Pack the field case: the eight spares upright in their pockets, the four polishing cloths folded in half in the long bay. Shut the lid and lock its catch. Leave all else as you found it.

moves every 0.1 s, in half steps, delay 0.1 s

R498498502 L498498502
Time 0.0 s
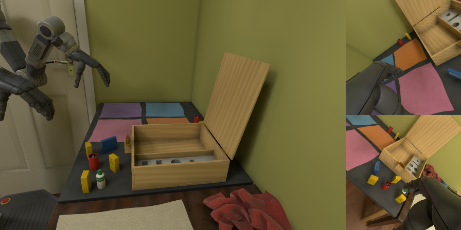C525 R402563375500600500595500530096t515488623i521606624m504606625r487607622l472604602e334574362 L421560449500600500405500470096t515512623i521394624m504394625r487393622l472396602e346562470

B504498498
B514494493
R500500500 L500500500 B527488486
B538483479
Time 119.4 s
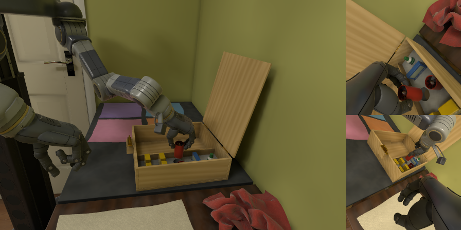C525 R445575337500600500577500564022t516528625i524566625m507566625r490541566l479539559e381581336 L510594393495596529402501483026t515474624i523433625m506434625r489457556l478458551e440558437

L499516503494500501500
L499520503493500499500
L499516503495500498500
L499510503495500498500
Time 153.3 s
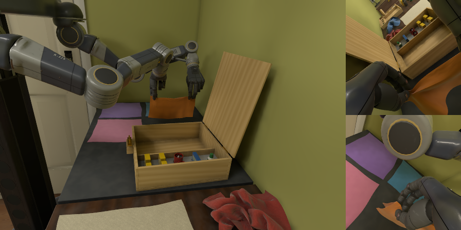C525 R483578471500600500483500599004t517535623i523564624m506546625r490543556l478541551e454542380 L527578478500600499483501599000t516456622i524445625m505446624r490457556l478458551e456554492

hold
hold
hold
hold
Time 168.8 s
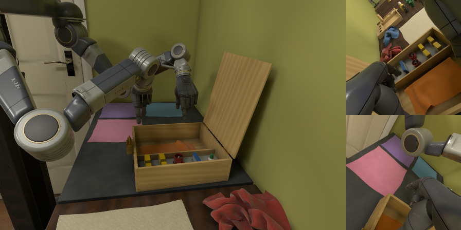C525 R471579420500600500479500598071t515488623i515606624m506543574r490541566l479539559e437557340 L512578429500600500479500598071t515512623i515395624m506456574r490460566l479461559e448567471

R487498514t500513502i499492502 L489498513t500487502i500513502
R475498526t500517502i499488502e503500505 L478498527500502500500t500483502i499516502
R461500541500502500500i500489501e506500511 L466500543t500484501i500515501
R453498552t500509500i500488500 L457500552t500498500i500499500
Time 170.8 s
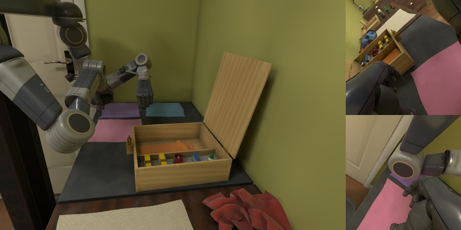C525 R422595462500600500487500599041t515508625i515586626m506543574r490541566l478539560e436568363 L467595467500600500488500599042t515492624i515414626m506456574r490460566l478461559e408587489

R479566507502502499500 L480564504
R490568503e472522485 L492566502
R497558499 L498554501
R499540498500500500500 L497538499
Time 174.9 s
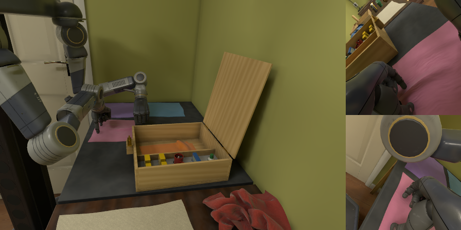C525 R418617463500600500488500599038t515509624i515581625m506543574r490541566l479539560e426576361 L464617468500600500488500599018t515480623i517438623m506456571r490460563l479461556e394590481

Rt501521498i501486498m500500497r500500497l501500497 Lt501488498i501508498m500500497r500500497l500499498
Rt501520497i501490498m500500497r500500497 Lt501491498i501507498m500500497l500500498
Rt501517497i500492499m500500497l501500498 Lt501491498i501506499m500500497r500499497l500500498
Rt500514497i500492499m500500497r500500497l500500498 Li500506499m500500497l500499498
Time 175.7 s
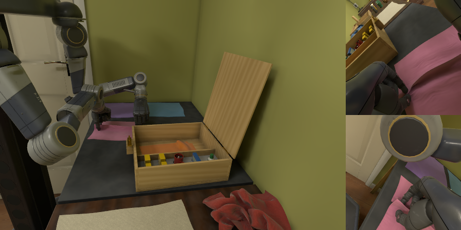C525 R418617463500600500488500599003t516534623i516560624m506543572r490540564l479539558e426576361 L463617468500600499488500599000t516464622i517448622m507456564r490459557l478459552e394590480

R500500500t499501501i500498501 L500500500t501489497i502510497r499499499
Rt499503501i500496501 Lr499499499
Rt500504500i501494500 L498500501i502511496r500498499
R499502498t500505500i501493500 Lt500488496i501512495
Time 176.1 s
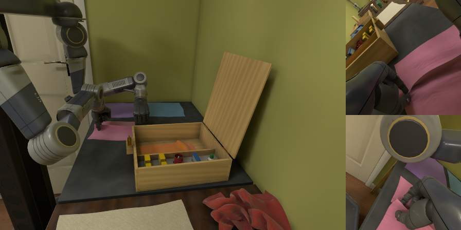C525 R418617463500600500488500599002t515534624i516559626m506543574r490540566l479539559e426576361 L464617468500600499488501599000t517464623i517449623m507455563r490458556l478458551e394590481

Rt499506499i501491498 Lt500487496r500499500
Rt499506500i501492498 Li502512495
Rt500505499i501493498
Rt500503499i500497499
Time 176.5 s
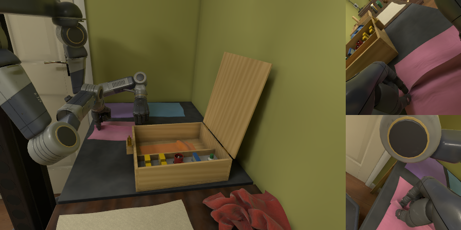C525 R418617463500600500488500599000t515537625i516553626m506543574r490540566l479539559e426576361 L463617468500600499488501599000t516464623i517449624m507455563r490457556l478458551e394590480

Rt501510497i502489497m500500499r500500499
Rt501517494i503483494m500500497r500500497l500500497 Li502513495
R500500500t502521492i504479491 L500500500
R500496500m500500497r500500497 L498496501t500487496
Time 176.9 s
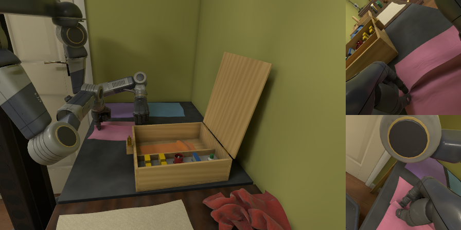C525 R418617463500600500488500599000t515537625i517552626m506543573r490540564l479539558e426576361 L463617468500600499488501599000t516464623i517449624m507455563r490457556l478458551e394590480

R498492501m500500497r500500497l501501498 L499490503t501486495
R498486501i504481492m500500497l501501498 L499488503i503513494
R497486499m500500497r500500497l501501498 L498488501t501486495
R497488499m500500497r500500497l500500498 L499488498
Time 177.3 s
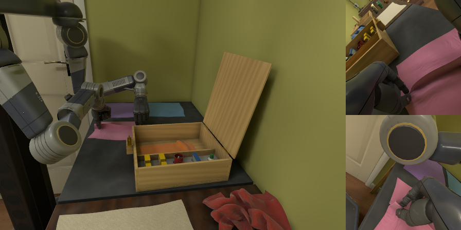C525 R418615463500600500488500599000t515538625i516552626m506544569r490540561l479540555e427576362 L464615468500600499488500599000t517463623i519449624m507455563r490457556l478458551e395590481

Rm500500497l500500498 L499492498
Rm500500497r500501497l500500498
Rm500500497l500501498 L497498499i498510496
hold
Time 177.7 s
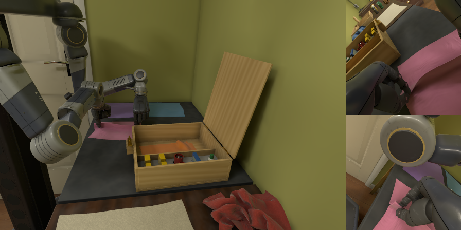C525 R418613463500600500488500599000t515538625i516552626m506544565r490541558l479540553e427575362 L464614468500600500488500599000t514459622i522453623m507455563r490457556l478458551e395590481

Rm500501498r499501499l500501499
Lt503489497i498511495
Rm500501499r500501499 Lt502504502i496495502m500501505r500502505l501502504
Rr500502499 Lt503499502i499499501m500501511r500503510l501503509
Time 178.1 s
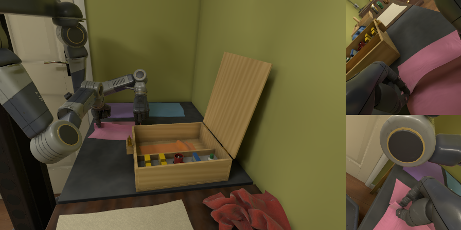C525 R418614463500600500488500599000t515538625i516552626m506545563r490542557l478541551e427575362 L463613468500600500488500599000t511460623i517452624m507455563r490457556l478458551e395590481

Lt504501502i500496502m500501511
Lt502510503i499486503m499498522
Lt500530503i502461503m498480541
Lt501539501i505452499m499457548
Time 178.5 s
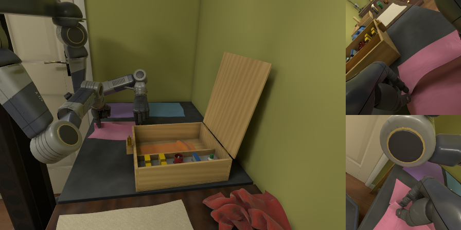C525 R418614463500600500488500599000t515538625i516552626m506545563r490543556l478541551e427575362 L463613468500600500488500599002t515466626i517443627m506457583r490460566l479461560e395590481

Lt501536497i505463497m501447534
Lt501526495i505483497m502460513
Li503490497m501478501
Lm500487500
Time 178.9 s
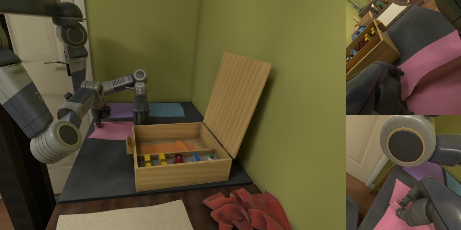C525 R418614463500600500488500599000t515538625i516552626m506545563r490543556l478541551e427575362 L463613468500600500488500599091t515508624i522399626m506404625r490460566l479461560e395590481

Lm500492500
hold
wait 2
Lt500490502i500508502m500504500
L496500497t500483501i500516501m500512500
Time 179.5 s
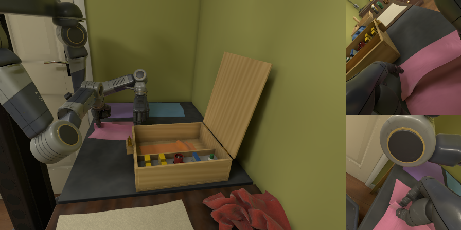C525 R418614463500600500488500599000t515538625i516552626m506545563r490543556l478541551e427575362 L463613468500600500488500599096t515512623i524394624m506394625r490460566l479461560e395590481

L495500496t500484501i500515501m500512500
L495500494t500488500i500511500m500512500
L495502494t500487500i500511500m500512500
L495502496t500492500i500511500m500512500
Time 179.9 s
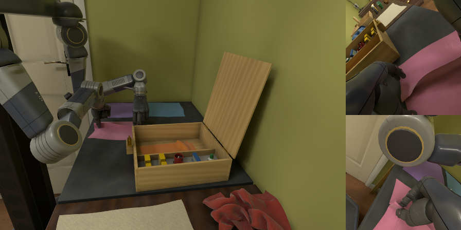C525 R418614463500600500488500599000t515538625i516552626m506545563r490543556l478541551e427575362 L463614467500600500488500599072t515495624i524410625m506406625r490460566l479461560e395590481

L495502496t500493500i500504500m500512500
L495504496i500504500m500505500
L496504497t500501500i500501500m501500500
L497504499t500495500i500505500m500501500r500500499l500500499
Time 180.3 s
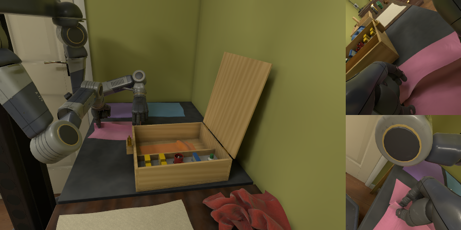C525 R418614463500600500488500599000t515538625i516552626m506545563r490543556l478541551e427575362 L462615466500600500488500599051t515486624i524419626m506420625r490460566l479461560e394590480

L500504500t500499500i500501500m500502500r500500501l500500499
L500504500t500494499i500503499m500504499r500500499
L497504499t500501500i500499500m500501500r500500501l501500500
L497504499
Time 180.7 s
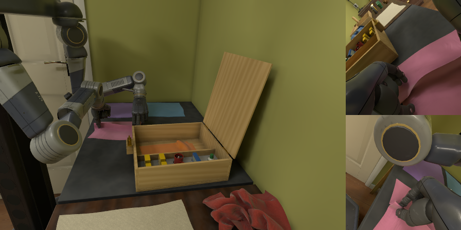C525 R418614463500600500488500599000t515538625i516552626m506545563r490543556l478541551e427575362 L462616466500600500488500599046t515483624i524422625m506421625r490460566l478461559e394590480

Ll500500501
hold
hold
Lt500495500i500505500m500505500
L497502499
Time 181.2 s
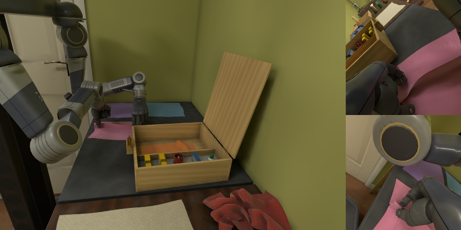C525 R418614463500600500488500599000t515538625i516552626m506545563r490543556l478541551e427575362 L462616466500600500488500599048t515484624i524422626m506421625r490460566l478461560e393590479

Lt500495500i500506500m500505500
Lt500496500i500506500m500505500
Lt500496500i500506500m500505500
L499500498t500496500i500506500m500505500
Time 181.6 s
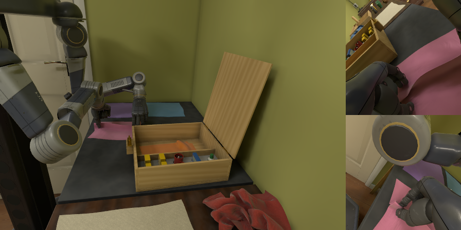C525 R418614463500600500488500599000t515538625i516552626m506545563r490543556l478541551e427575362 L462617466500600500488500599037t515480625i524429626m506427625r490460566l478461560e393590479

Lt500495500i500506500m500505500
Lt500494500i500506500m500505500
Li500506500m500506500
Lt500493500i500506500m500506500
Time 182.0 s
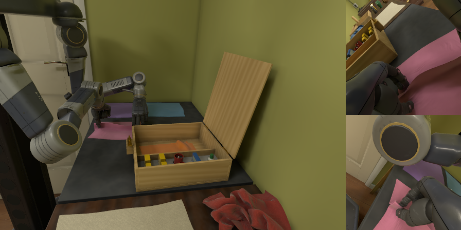C525 R418614463500600500488500599000t515538625i516552626m506545563r490543556l478541551e427575362 L462617466500600500488500599028t515477625i524436626m506433626r490460566l478461560e393590479

Lt500492500i500506500m500506500
Lt500492499i500506499m500506499
R499498498 Lt500496499i500507500m500506500
Li500506500m500506500
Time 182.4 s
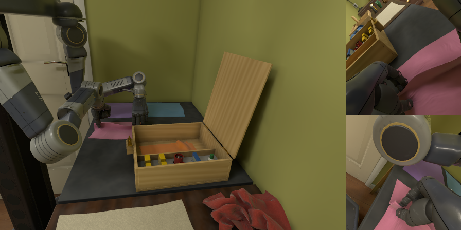C525 R418614463500600500488500599000t515538625i516552626m506545563r490543556l478541551e427575362 L462616466500600500488500599016t515473625i524444625m506440625r490460566l478461560e393590479

Li500505500m500505500
Li500507498m500506499
Lm500506500
Lm500506500
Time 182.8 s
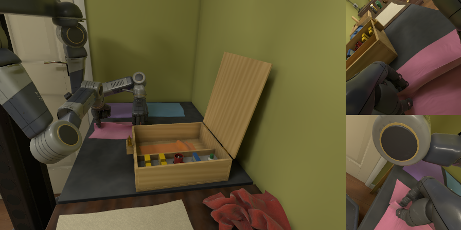C525 R418613463500600500488500599000t515538625i516552626m506545563r490543556l478541551e427575362 L462617466500600500488500599010t515473625i524451625m507445626r490460566l478461560e393590479

Lm500506500
Lt500495500i499498501m499502499
Lt501490498i499501500m499504497r500500498l501500498
Lt501484496i498504498m499506496r500500497
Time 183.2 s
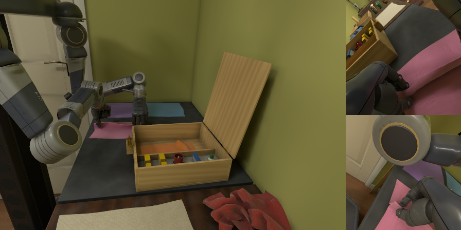C525 R418613463500600500488500599000t515538625i516552626m506545563r490543556l478541551e427575362 L462617466500600500488500599004t515470625i524452625m506449626r490460566l478461560e393590479

Lt501485495i498507497m500507496l501500497
Lr500500497l501500497
Lm499506498r500500497
Lr500500497l501500497
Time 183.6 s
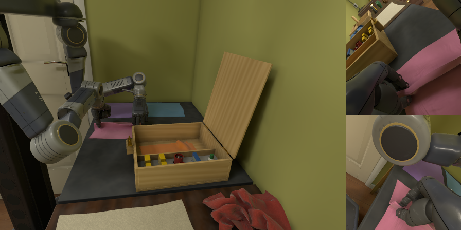C525 R418613463500600500488500599000t515538625i516552626m506545563r490543556l478541551e427575362 L462617466500600500488500599000t515466624i524452625m507451624r490460563l479461556e393590479

R497496499 L497494499r500500497
R499488498 L497486499t501487496l500500498
R499476498 L500476500r500499497l500500498
R498466496 L500466500l500499498
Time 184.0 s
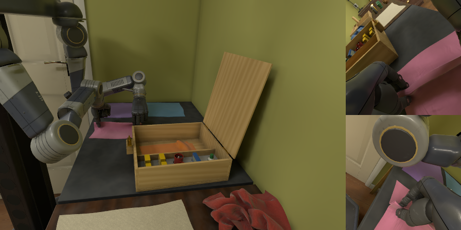C525 R418612463500600500488500599000t515538625i516552626m506545563r490543556l478541551e427575362 L462615466500600500488500599000t515466624i524452625m506452625r490460560l479461554e393590480

R498462496 L498458501r500499498
R499460498 L497458499r500499498l500499499
R497460499 L497458499l500499499
R497460499 L497458499r499499499
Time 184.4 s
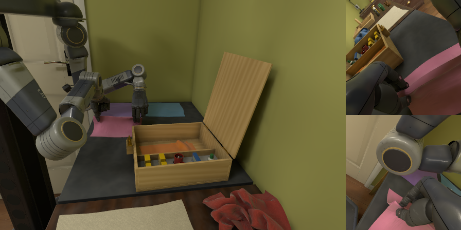C525 R418603463500600500488500599000t515538625i516552626m506545563r490543556l478541551e430573363 L462606466500600500488500599000t515466624i524452625m506452625r490459557l479460552e396590482

R499462498 L500460500r499499499l500499499
R504462498 L502460499e523494526
R510462497 L506460499r500499499e526492536
R516464496500498500500 L511462499e529490539
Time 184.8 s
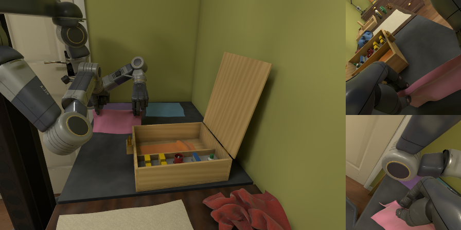C525 R419595463500600500488500599000t515538625i516552626m506545563r490543556l478541551e434571365 L463597466500600500488500599000t515466624i524452625m506452625r490458556l478459551e401589486

R520468494 L517464498500498500500e534490534
R523472492500498500500 L523466497e537488532
R525474491500496500500 L527470495500496500500e537484537
R528474492 L529472494e535480540
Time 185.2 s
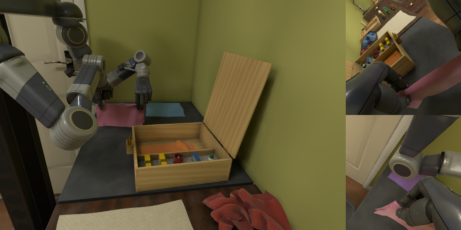C525 R424588461500600500487500599000t515538625i516552626m506545563r490543556l478541551e438567365 L467590466500600500487500599000t515466624i524452625m506452625r490457556l478459551e408586494

R529476491500498500500 L529474494500498500500e535478540
R529478491500498500500 L529474496499498498500e534476539
R528478492500498500500 L531474495499496498500e534474539
R528476492500496500500 L530474493e534470539
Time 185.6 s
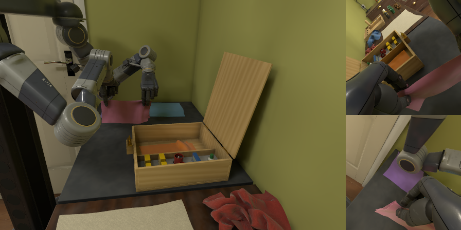C525 R431583460500600500485500599000t515538625i516552626m506545563r490543556l478541551e441563364 L474584465500600500485500599000t515466624i524452625m506452625r490457556l478459551e416582503

R526478493 L526478493500498500500e529472534
R520484494 L519482497e522478525
R511490494 L510488497e514486513
L504494498e505494506
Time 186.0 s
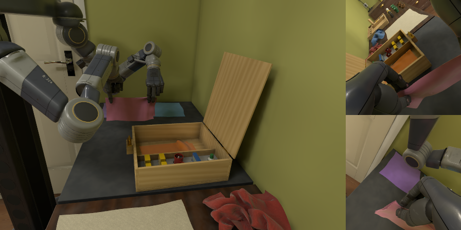C525 R436579459500600500483500599000t515538625i516552626m506545563r490543556l478541551e443560364 L480580465500600500483500599000t515466624i524452625m506452625r490457556l478459551e422576510

R497498499 L499498498
hold
hold
hold
